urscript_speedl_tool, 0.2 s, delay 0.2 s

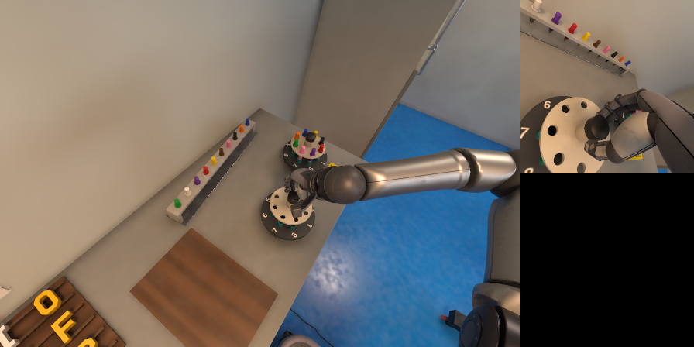R 129 503 322, 0 100 -1, -35 1 94, 36, tips 13 15 104, 20 64 105, 5 64 105, -8 34 55. Base. Camera 630, 6 79 61, 100 -8 0

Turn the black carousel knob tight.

speedl(in_tool([-0.005, -0.001, -0.003, 0.00, -0.04, -1.90]), a=5)
rq_move(139)
set_thumb([0.000, 0.000, 0.000])
set_index([0.000, 0.000, 0.000])
set_middle([0.000, 0.000, 0.000])
set_ring([0.000, 0.000, 0.000])
set_base([0.000, 0.000, 0.00])
